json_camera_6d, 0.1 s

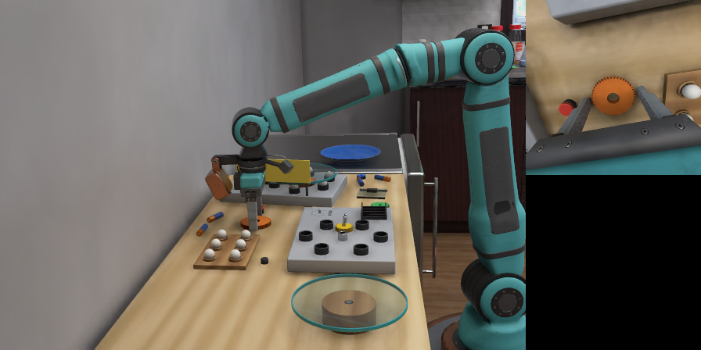R -18 104 1495, 5 96 28, -10 29 -95, 84. Camera 1392, -6 -96 -28
{"arm": {"position": [-0.018, 0.104, 1.495], "rotation": [0.994, -0.022, -0.111, -0.100, 0.286, -0.953], "gripper": 0.084}}

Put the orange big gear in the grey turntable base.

{"arm": {"position": [-0.017, 0.107, 1.496], "rotation": [0.994, -0.023, -0.111, -0.100, 0.286, -0.953], "gripper": 0.044}}
